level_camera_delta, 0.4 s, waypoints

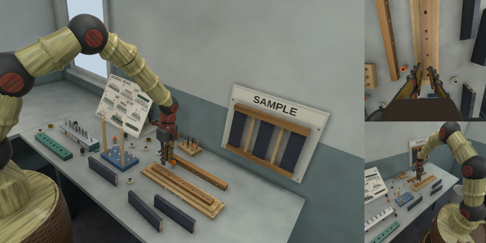R -17 702 900, 1 100 -1, -62 -1 -79, 18. Base. Camera 812, 4 48 88, 100 -9 0

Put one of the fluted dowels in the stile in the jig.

R366511582502500501500 B500500500
